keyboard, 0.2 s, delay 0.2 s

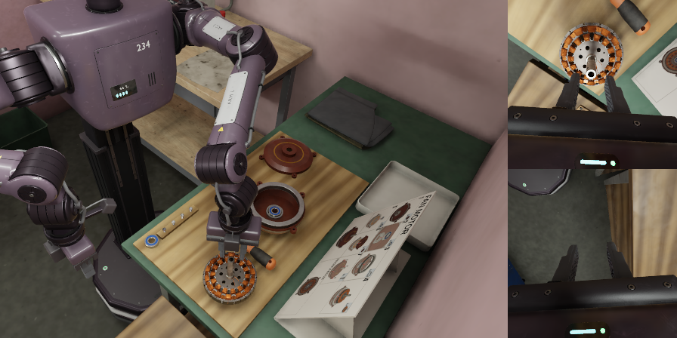R -311 750 404, 0 100 0, 70 0 -71, 39. L 11 748 448, 0 100 0, 100 0 -9, 34. Base. Camera 924, 6 72 69, 100 -8 0

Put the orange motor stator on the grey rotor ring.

L> a1 f21
